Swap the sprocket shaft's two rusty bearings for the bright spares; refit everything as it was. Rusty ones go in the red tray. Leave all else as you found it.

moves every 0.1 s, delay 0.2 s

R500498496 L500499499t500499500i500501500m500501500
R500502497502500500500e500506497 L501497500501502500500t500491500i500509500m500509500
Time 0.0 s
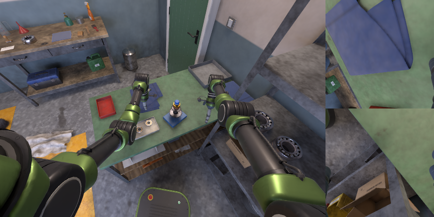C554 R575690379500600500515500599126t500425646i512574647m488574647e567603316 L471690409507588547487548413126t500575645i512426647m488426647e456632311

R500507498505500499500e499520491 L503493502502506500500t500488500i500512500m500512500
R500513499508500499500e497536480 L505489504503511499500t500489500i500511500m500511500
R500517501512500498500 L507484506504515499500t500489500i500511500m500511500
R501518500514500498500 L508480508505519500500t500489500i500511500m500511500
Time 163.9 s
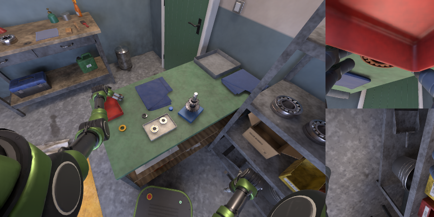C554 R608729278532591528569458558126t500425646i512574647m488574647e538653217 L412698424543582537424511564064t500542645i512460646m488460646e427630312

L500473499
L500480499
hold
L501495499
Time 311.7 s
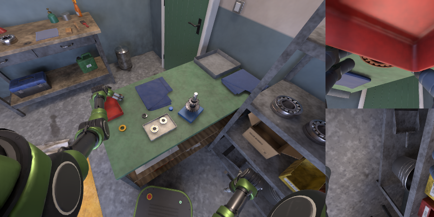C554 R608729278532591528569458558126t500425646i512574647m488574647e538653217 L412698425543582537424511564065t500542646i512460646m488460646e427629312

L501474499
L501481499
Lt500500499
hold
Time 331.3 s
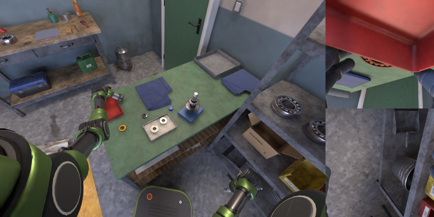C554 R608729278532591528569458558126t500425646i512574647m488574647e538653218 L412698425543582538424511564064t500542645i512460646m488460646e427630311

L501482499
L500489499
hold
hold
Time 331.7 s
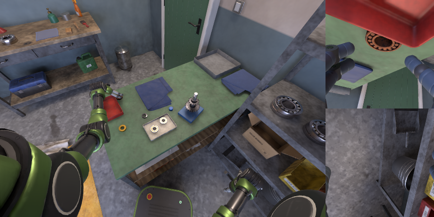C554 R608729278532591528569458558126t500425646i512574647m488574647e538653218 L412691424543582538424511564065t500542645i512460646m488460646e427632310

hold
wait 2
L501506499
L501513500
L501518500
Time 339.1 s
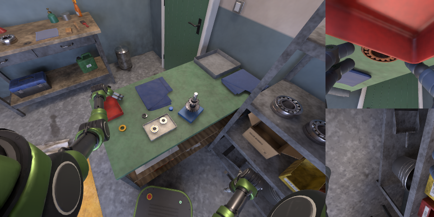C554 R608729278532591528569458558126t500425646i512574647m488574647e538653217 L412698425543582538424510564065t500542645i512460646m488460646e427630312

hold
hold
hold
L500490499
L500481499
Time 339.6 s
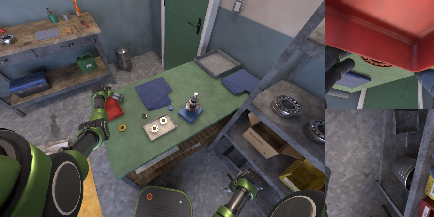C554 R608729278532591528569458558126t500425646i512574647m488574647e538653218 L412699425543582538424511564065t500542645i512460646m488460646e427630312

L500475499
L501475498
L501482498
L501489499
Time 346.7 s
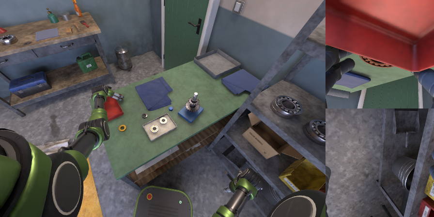C554 R608729278532591528569458558126t500425646i512574647m488574647e538653218 L412699425543582538424511564064t500541645i512460646m488460646e427630312

L501475498
L500478498
hold
L500493499
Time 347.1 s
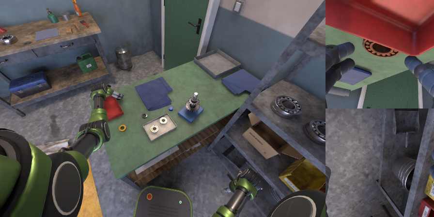C554 R608729278532591528569458558126t500425646i512574647m488574647e538653218 L412692425543582538424511564064t500542645i512460646m488460646e428631310

hold
hold
L501505499
L500512499
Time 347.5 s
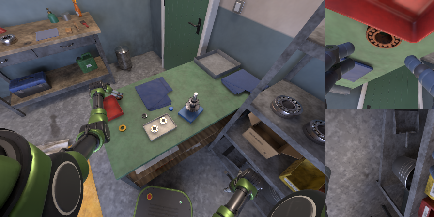C554 R608729278532591528569458558126t500425646i512574647m488574647e538653218 L412691425543582538424511564064t500542645i512460646m488460646e428631310

L500517499
L500518499
L501516499
L501513498
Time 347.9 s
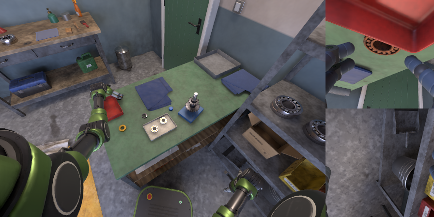C554 R608729278532591528569458558126t500425646i512574647m488574647e538653218 L412696425543582538424511564064t500542645i512460646m488460646e427630311

hold
hold
L500500499
hold
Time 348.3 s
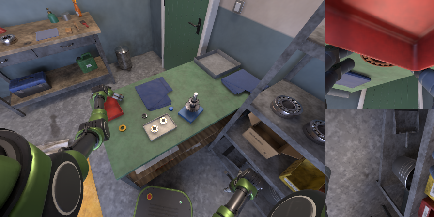C554 R608729278532591528569458558126t500425646i512574647m488574647e538653218 L412699424543582538424511564064t500542645i512460646m488460646e427630312

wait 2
L500490499
L500481499
L501475499
L501475498
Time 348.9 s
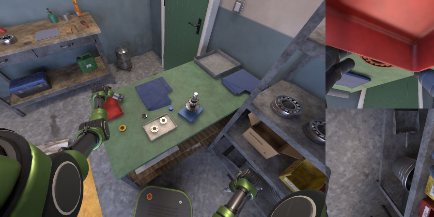C554 R608729278532591528569458558126t500425646i512574647m488574647e538653217 L412697425543582538424511564064t500542645i512460646m488460646e427630311

L501482499
hold
hold
hold
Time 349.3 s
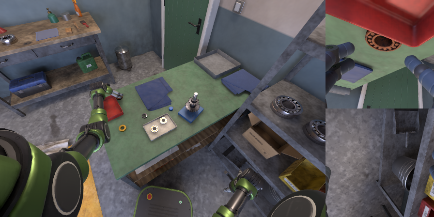C554 R608729278532591528569458558126t500425646i512574647m488574647e538653218 L412691425543582538424510564064t500542645i512460646m488460646e428632310

hold
hold
L500505498
L500512498
L500517499
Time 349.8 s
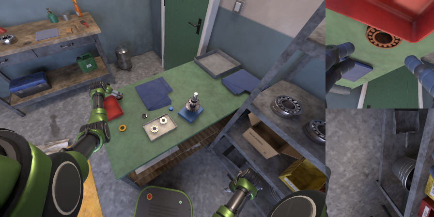C554 R608729278532591528569458558126t500425646i512574647m488574647e538653218 L412691425543582538424511564064t500542645i512460646m488460646e428631310

L500518499
L500516499
L501513498
hold
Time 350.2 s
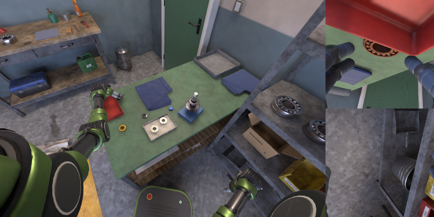C554 R608729278532591528569458558126t500425646i512574647m488574647e538653218 L412697425543582538424511564064t500542645i512460646m488460646e427630312

hold
L500500499
hold
hold
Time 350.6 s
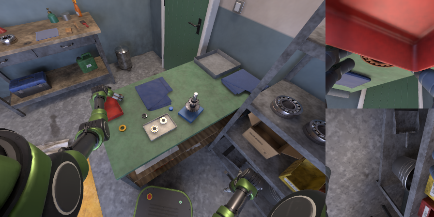C554 R608729278532591528569458558126t500425646i512574647m488574647e538653218 L412699424543582538424511564064t500542645i512460646m488460646e427630312

hold
L501490499
L501481499
L501475499
L501475499
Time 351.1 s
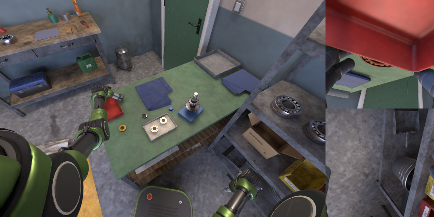C554 R608729278532591528569458558126t500425646i512574647m488574647e538653218 L412698425543582538424511564064t500542645i512460646m488460646e427630311

L501482499
hold
L500496499
L500498499
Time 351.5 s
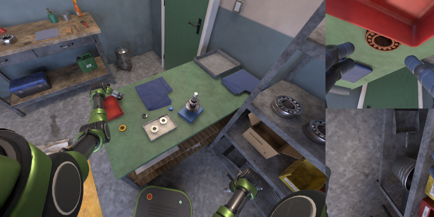C554 R608729278532591528569458558126t500425646i512574647m488574647e538653218 L412691425543582538424510564064t500542645i512460646m488460646e428632310

hold
hold
L500505499
L500512499
L501517499
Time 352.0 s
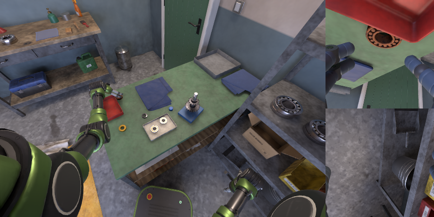C554 R608729278532591528569458558126t500425646i512574647m488574647e538653218 L412691425543582538424511564064t500542645i512460646m488460646e428631310

L501518499
L501516499
L500513499
hold
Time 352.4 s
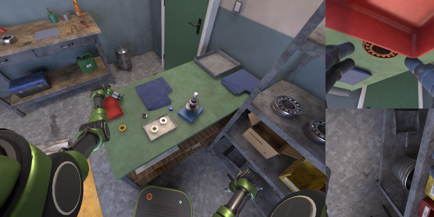C554 R608729278532591528569458558126t500425646i512574647m488574647e538653218 L412697425543582538424511564064t500542645i512460646m488460646e427630312

L500503498
hold
hold
hold
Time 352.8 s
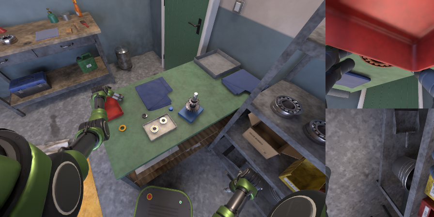C554 R608729278532591528569458558126t500425646i512574647m488574647e538653218 L412699424543582538424511564064t500542645i512460646m488460646e427630312

L501490499
L501481499
L501475500
L501476499
L501482499
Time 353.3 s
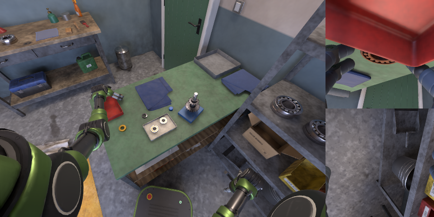C554 R608729278532591528569458558126t500425646i512574647m488574647e538653217 L412696425543582538424511564064t500542645i512460646m488460646e427631311

hold
hold
L500498499
hold
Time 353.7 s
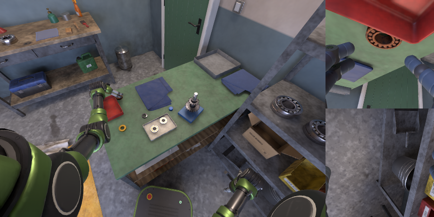C554 R608729278532591528569458558126t500425646i512574647m488574647e538653218 L412691425543582538424511564064t500542645i512460646m488460646e428632310

hold
L500505499
L500512499
L500518498
L500518499
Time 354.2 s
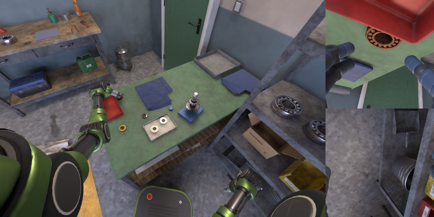C554 R608729278532591528569458558126t500425646i512574647m488574647e538653218 L412692425543582538424511564064t500542645i512460646m488460646e427631311

L500516499
L500512499
L501508498
hold
